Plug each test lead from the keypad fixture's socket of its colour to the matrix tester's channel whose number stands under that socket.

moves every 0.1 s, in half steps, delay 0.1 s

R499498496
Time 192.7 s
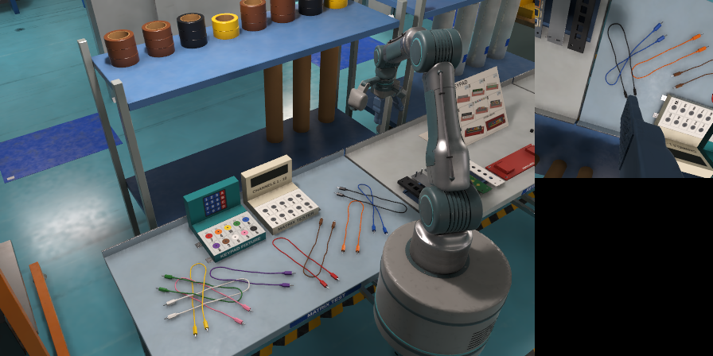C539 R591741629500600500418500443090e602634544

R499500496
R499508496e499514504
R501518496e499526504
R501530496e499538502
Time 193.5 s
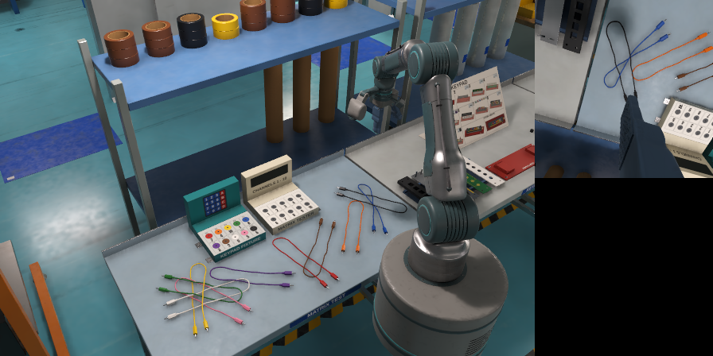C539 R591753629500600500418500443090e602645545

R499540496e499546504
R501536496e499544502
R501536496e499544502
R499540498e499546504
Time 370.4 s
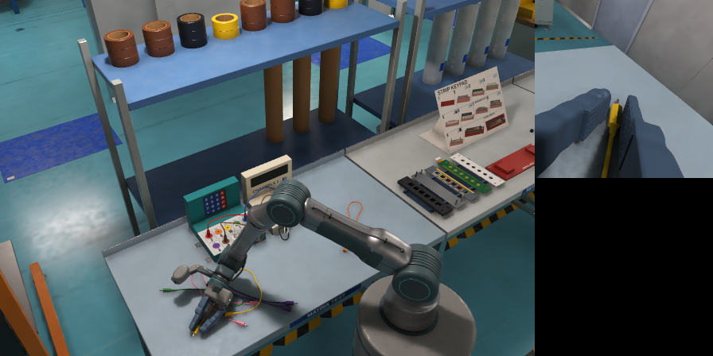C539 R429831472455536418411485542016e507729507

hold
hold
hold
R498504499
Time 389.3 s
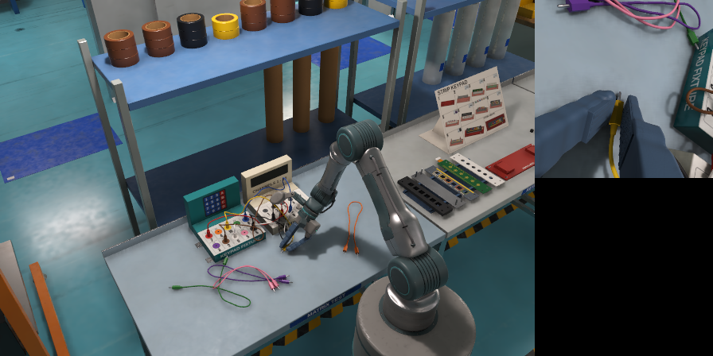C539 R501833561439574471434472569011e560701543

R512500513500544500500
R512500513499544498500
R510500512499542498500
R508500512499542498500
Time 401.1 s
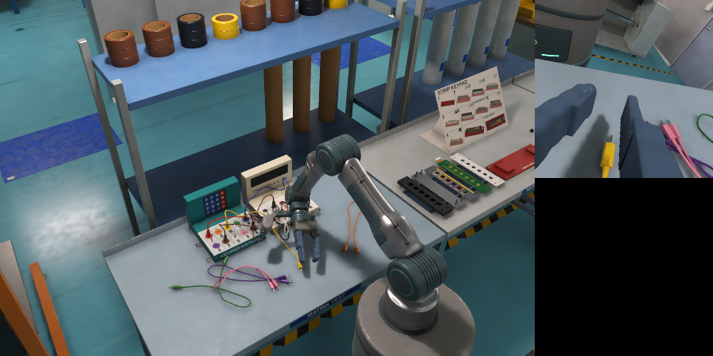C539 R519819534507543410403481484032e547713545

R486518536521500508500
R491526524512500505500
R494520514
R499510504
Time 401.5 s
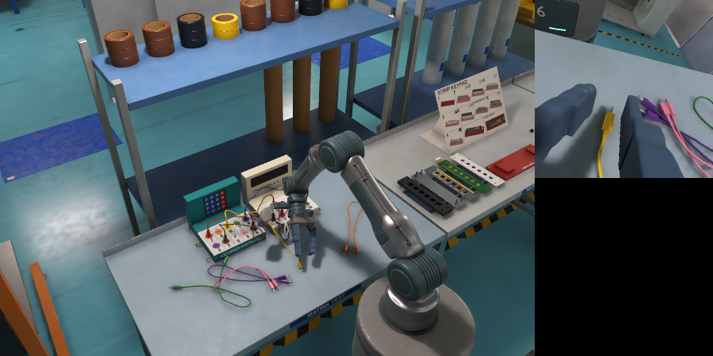C539 R516822540504554416404478481032e547714546

hold
hold
R503516489502500499490
R502534480502502499487
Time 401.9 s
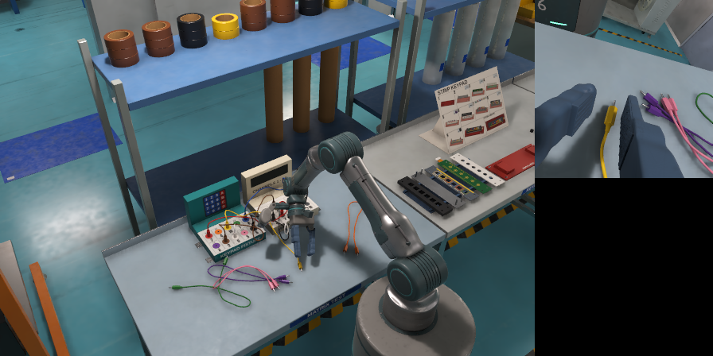C539 R516823541504554416404478481032e547714546

R500538479
R499530484502500499500
R498522488
R499518490
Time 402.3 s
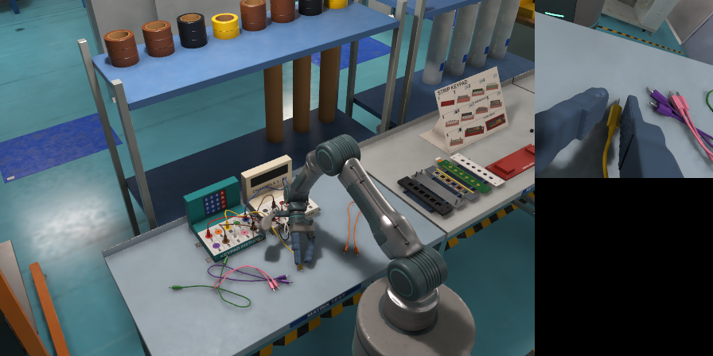C539 R516831537504555417404479481019e544718547

R500510494500500500500
R498508494500500500496
hold
hold
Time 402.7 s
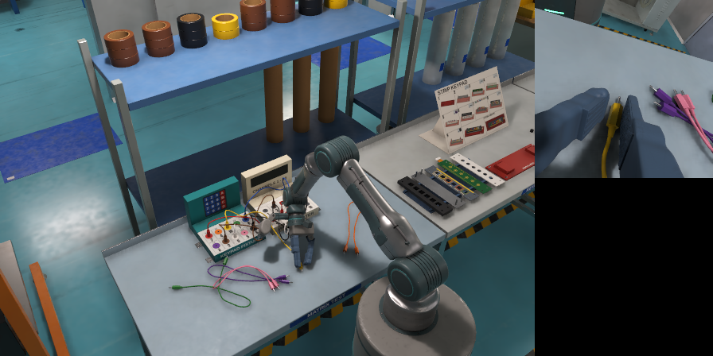C539 R516832537505555417404481481018e544719547

hold
R498504494499500504485
hold
hold
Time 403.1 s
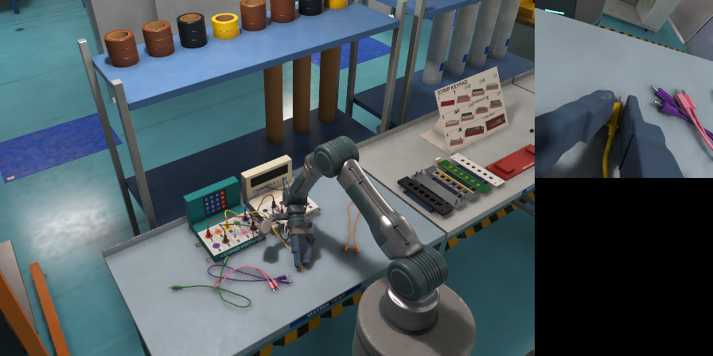C539 R516832537505555417404480481011e544719547

hold
hold
hold
R499486496
R502464499502502499500
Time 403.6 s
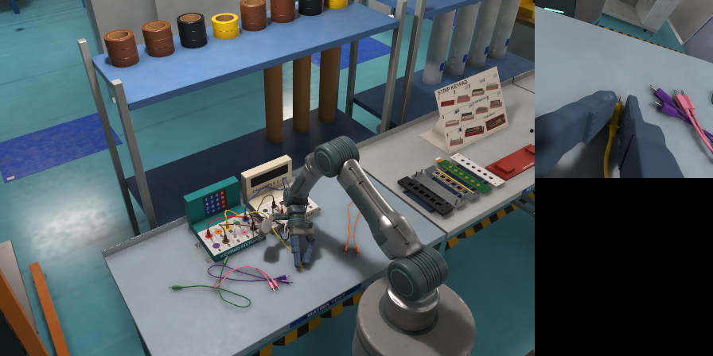C539 R516832537504555417404479481010e544718547

R503436503509502503500
R505418511517500507500
R507404523526500509500
R506396534535500510500
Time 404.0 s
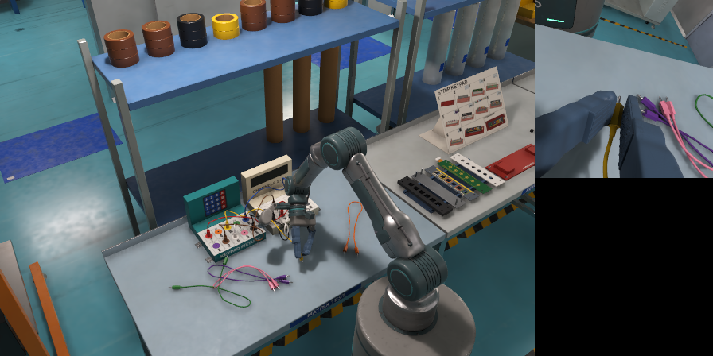C539 R516816539501564423405477480010e551702538

R506394542541502512500
R508398548546502513500
R510404560550504512500
R511410572553504511500
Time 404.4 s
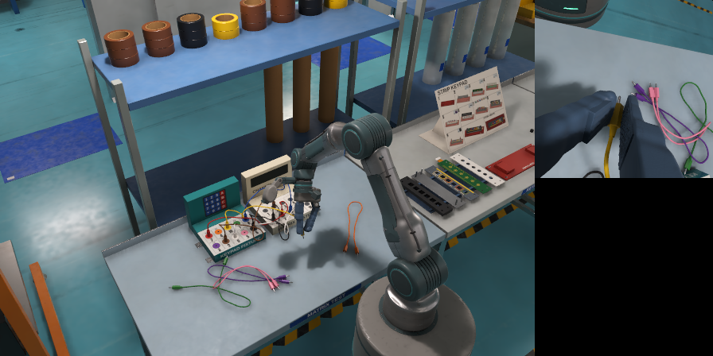C539 R518795550493585448407476474010e564682521

R516426587557506510500
R520446599559508509500
R522472608559510509500
R522490614559510507500
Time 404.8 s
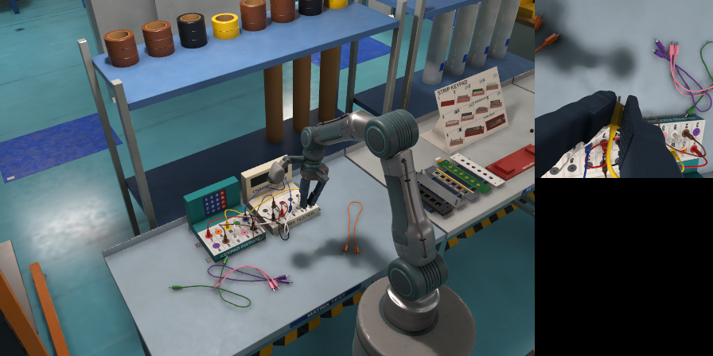C539 R521784570484598487407481470010e574673508

R522502619560512505500
R519504624560512505500
R511506624557512503500
R506510622553514503500
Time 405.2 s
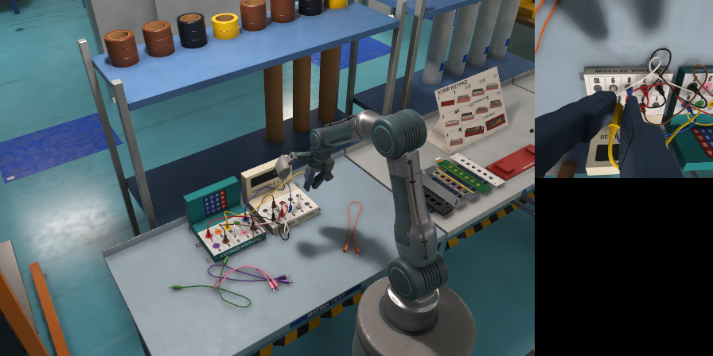C539 R525784596481594529405490472010e576672508

R500524596542512502500
R499536565532508501500
R499540532521506500500
R500538508513504500500
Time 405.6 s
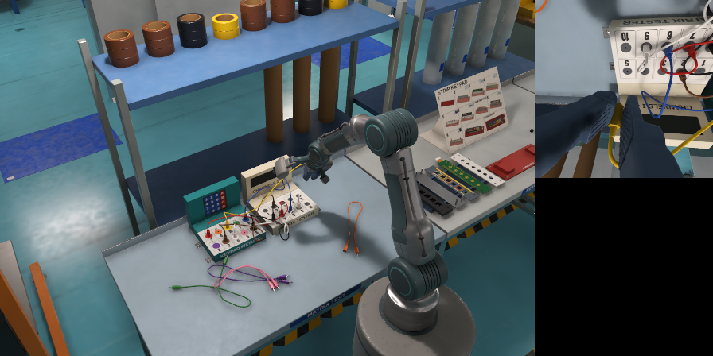C539 R525791611484584551403495477010e572676514

R499544498507502502500
R501552496504500501500
R499548496
R501542496
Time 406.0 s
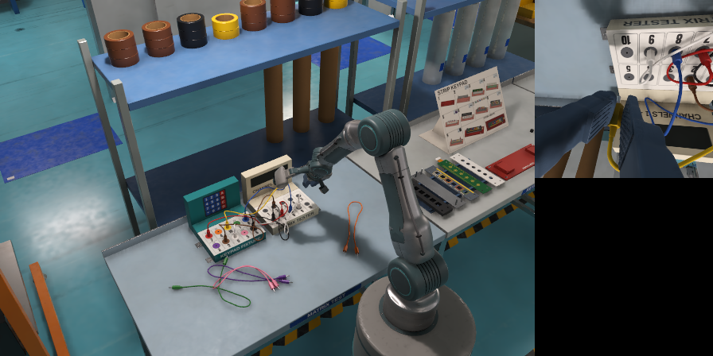C539 R525800611484582554403496477010e569679519

R501536498
R501536498
R501534498
R503536495
